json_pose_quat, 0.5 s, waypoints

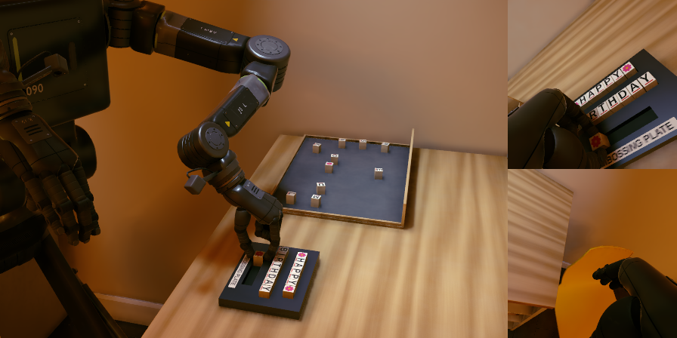R 413 -252 244, 0 0 -100, 100 0 0, 96, tips 15 -12 123, 21 106 124, 4 106 125, -13 107 122, -28 104 102. L 478 105 33, 1 1 -100, -93 -37 -1, 8, tips 15 -31 124, 16 -62 125, 7 -45 63, -10 -43 56, -22 -42 51. Base. Camera 1027 -663 619, -54 74 -41, 81 59 0
{"right": {"position": [0.413, -0.252, 0.244], "rotation": [0.001, -0.707, -0.707, 0.001], "gripper": 0.096, "thumb": [0.015, -0.012, 0.123], "index": [0.021, 0.106, 0.124], "middle": [0.004, 0.106, 0.125], "ring": [-0.013, 0.107, 0.122], "little": [-0.028, 0.104, 0.102]}, "left": {"position": [0.478, 0.105, 0.033], "rotation": [0.007, -0.828, 0.561, 0.000], "gripper": 0.008, "thumb": [0.015, -0.031, 0.124], "index": [0.016, -0.062, 0.125], "middle": [0.007, -0.045, 0.063], "ring": [-0.010, -0.043, 0.056], "little": [-0.022, -0.042, 0.051]}, "base": [0.000, 0.000, 0.000]}

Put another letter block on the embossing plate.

{"right": {"position": [0.413, -0.251, 0.244], "rotation": [0.001, -0.707, -0.707, 0.002]}, "left": {"position": [0.474, 0.111, 0.062], "rotation": [0.007, -0.827, 0.561, 0.000], "gripper": 0.021, "thumb": [0.015, -0.022, 0.124], "index": [0.015, -0.072, 0.125], "middle": [0.006, -0.043, 0.070], "ring": [-0.010, -0.041, 0.063], "little": [-0.022, -0.040, 0.056]}}
